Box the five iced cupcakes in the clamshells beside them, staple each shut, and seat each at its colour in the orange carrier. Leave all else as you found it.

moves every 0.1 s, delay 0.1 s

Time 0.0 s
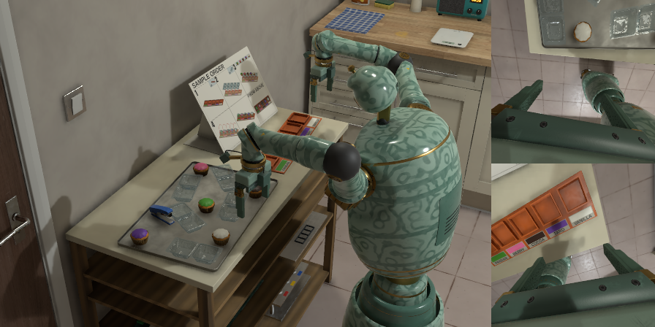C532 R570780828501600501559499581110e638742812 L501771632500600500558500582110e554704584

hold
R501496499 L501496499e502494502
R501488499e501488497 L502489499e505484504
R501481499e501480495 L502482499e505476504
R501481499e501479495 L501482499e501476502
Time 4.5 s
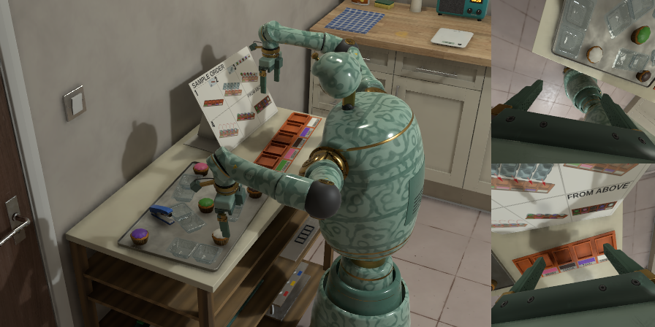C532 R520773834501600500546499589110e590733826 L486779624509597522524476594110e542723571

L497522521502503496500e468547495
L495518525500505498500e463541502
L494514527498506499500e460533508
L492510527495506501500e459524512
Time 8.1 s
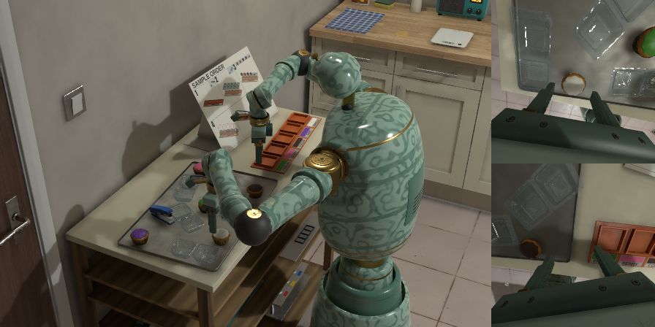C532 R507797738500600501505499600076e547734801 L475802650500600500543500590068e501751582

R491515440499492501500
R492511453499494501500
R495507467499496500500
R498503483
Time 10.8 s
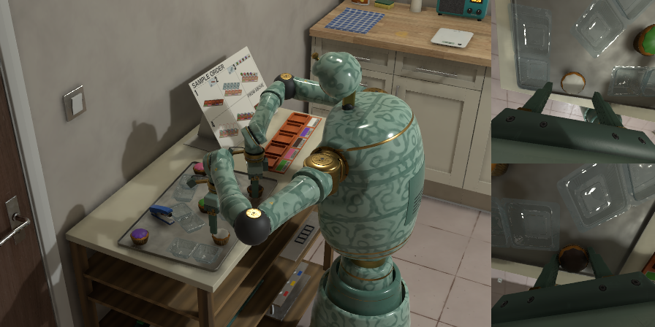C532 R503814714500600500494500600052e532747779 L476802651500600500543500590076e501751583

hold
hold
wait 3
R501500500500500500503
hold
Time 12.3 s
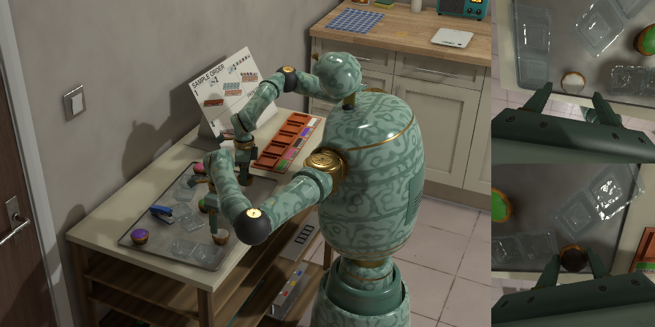C532 R493804719501600500518500598047e532739778 L476802651500600500543500590076e501751583

R488499506
hold
hold
hold
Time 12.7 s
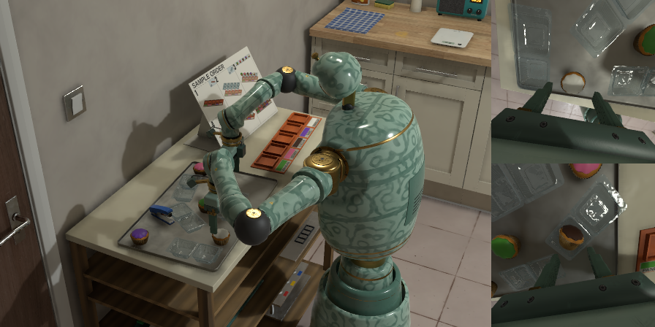C532 R485804723500600500536500593052e532739777 L476802651500600500543500590076e501751583

R500497500500500500514
R500494500500501500500
R497495502500508500500
R493498504500516500500
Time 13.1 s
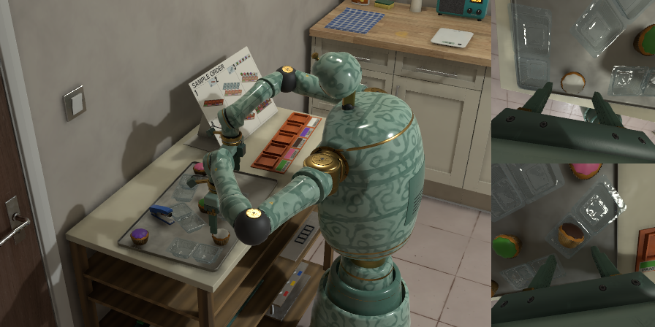C532 R485803723500600500537500593066e532738777 L476802651500600500543500590076e501751583

R489499507500526500500
R486499509500532501500
R485499509500533501500
R487501507500529500500
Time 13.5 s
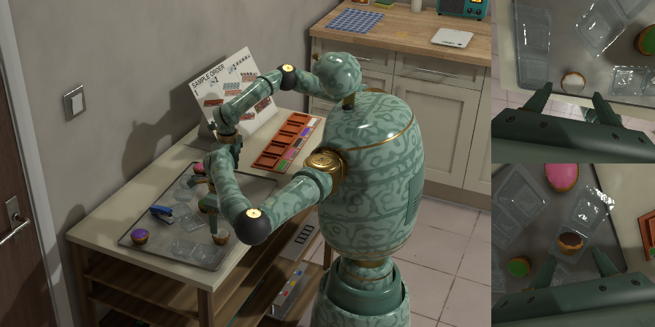C532 R480802726500600500566500575066e532736775 L476802651500600500543500590076e501751583

R492509505500519500500
R496517503500509501500
R499519501
R500516500
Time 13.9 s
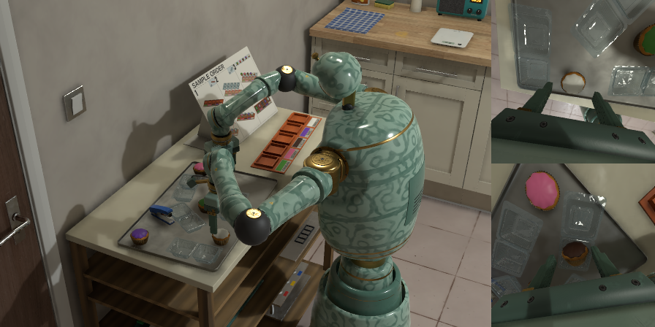C532 R476806728500600500585500552066e531737773 L476802650500600500543500590076e501751583

R501512500
R501508500
hold
hold
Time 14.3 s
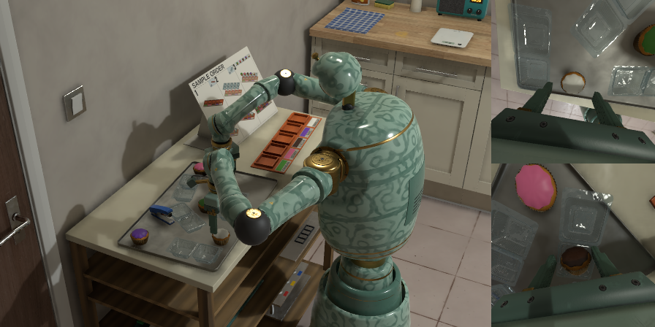C532 R476812728500600500585500552066e530740773 L476802651500600500543500590076e501751583

R502501500500500500490
R503501500500500500487
hold
hold
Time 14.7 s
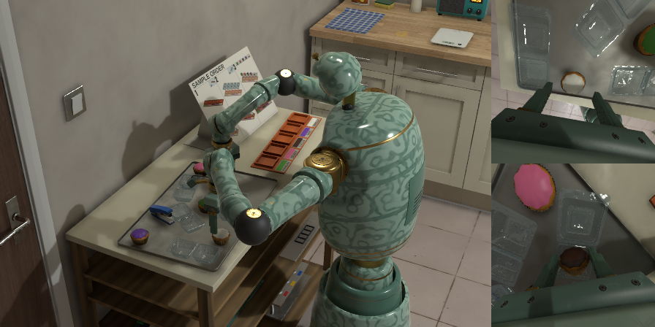C532 R477812728500600500585500552055e531740773 L476802651500600500543500590076e501751583

hold
R501501500500500500496
hold
hold
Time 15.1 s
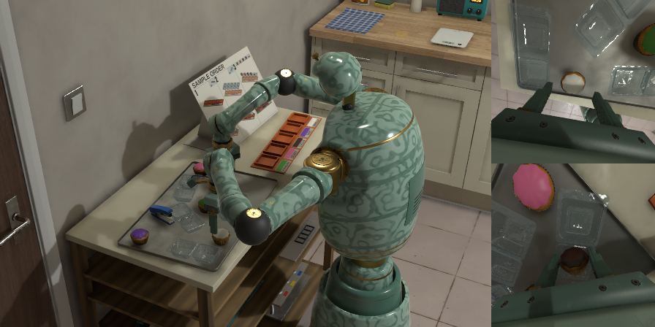C532 R477812728500600500585500552052e531740773 L476802651500600500543500590076e501751583

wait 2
R501500499
R501496499
R501492500
R500488500
R500487500
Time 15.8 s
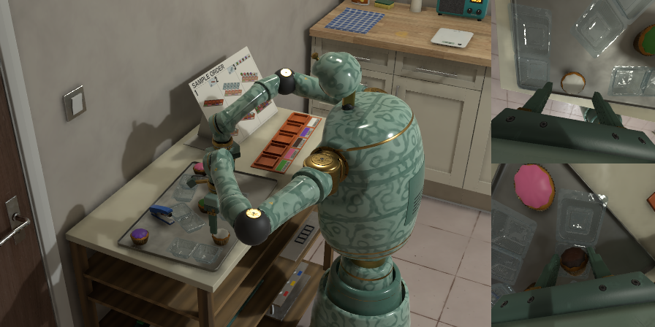C532 R477811728500600500585500552051e531739774 L476802651500600500543500590076e501751583

R500487500
R501489500
R501493500
hold
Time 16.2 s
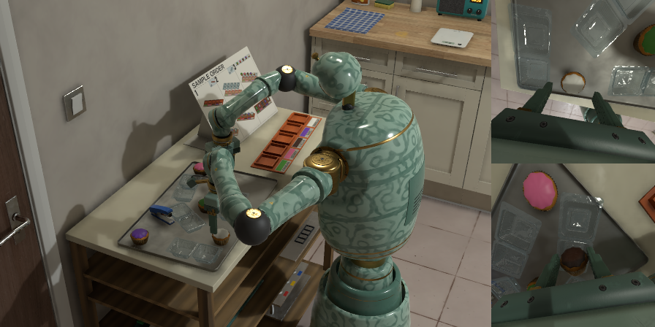C532 R477806728500600500585500552051e531736774 L476802651500600500543500590076e501751583

hold
hold
R509497501506492504500
R517495502512485508500
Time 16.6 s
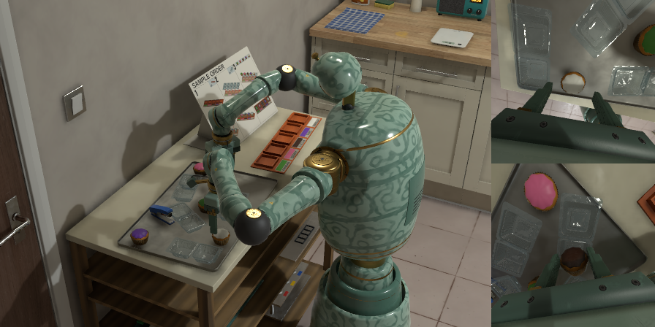C532 R477805728499600501585500553051e531736774 L476802651500600500543500590076e501751583

R521495502515481511500
R521497502514481512500
R520499503513481513500
R520500503512481514500
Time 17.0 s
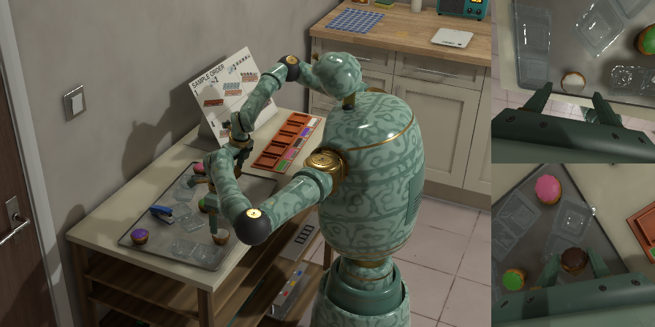C532 R485803729479596518567501574051e534728776 L476802650500600500543500590076e501751583

R521500502512480514500
R520502502512480515500
R517506503511480517500
R514510503510479518500e499505504
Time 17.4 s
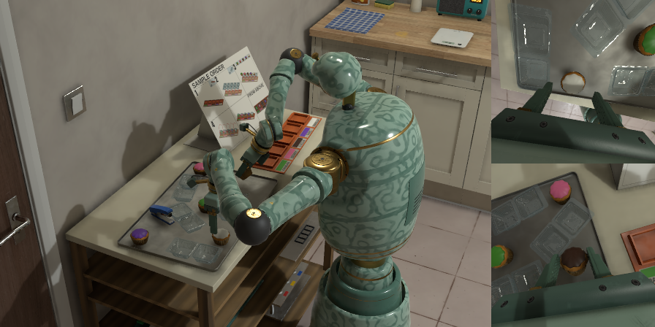C532 R493804729452585523543499590051e537722777 L476802650500600500543500590076e501751583

R512511502508478519500e496513506
R510512500507479518500e495523510
R507510499504486512500e496526512
R503507499501494505521e498521510
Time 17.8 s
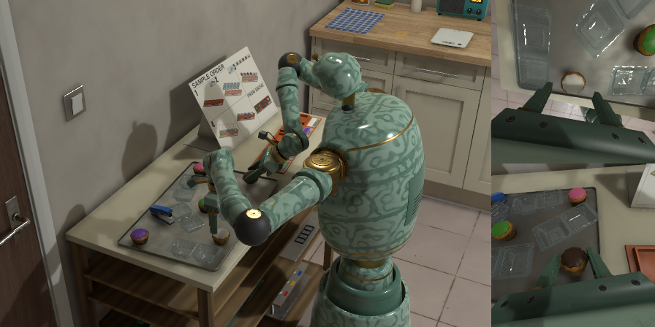C532 R498809730427567513515497599051e536727780 L476802651500600500543500590076e501752583

Re499511504
R500502500
hold
hold
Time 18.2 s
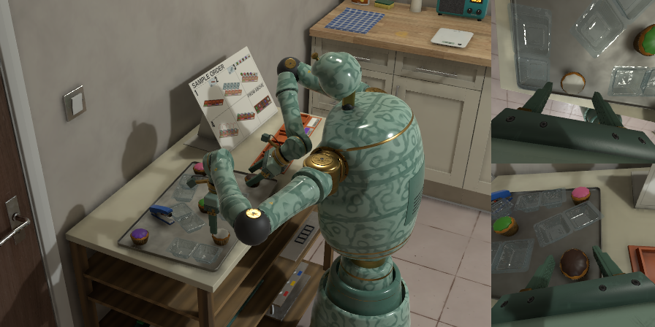C532 R498810730425565511512497599072e536733782 L476802651500600500543500590076e501751583

hold
R501499500500501500500
R503496500499505496500
R507492500498510490500
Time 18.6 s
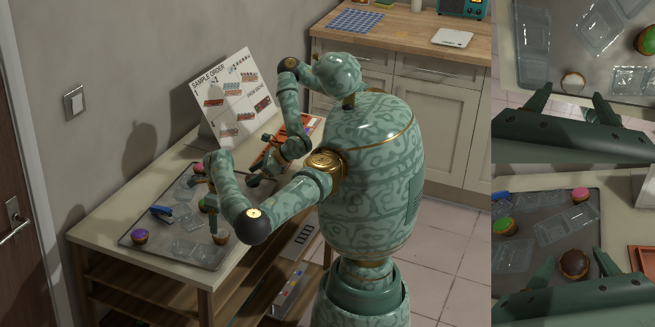C532 R499810730425565512514497599072e535732782 L476802651500600500543500590076e501751583

R509489500496511482500
R509489499495508475500
R506491498494501470500
R502493497492494468504
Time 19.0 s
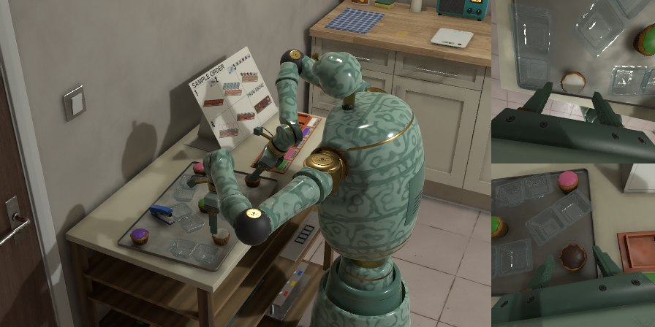C532 R502806730449584517525496597072e538726783 L476802651500600500543500590076e501751583

R500494497491491468500e504515517
R500493498492491470500e500515510
R502494498493493477500
R502496498495495484500
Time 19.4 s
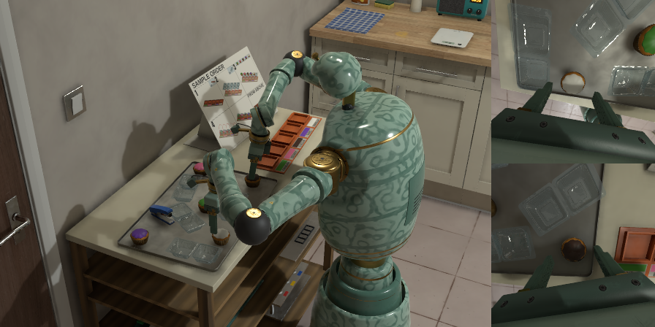C532 R502803729490599503512498599076e540730789 L476802651500600500543500590076e501751583

R501497499498497492500
hold
hold
R501500500500500500500
R501502501 L501501500
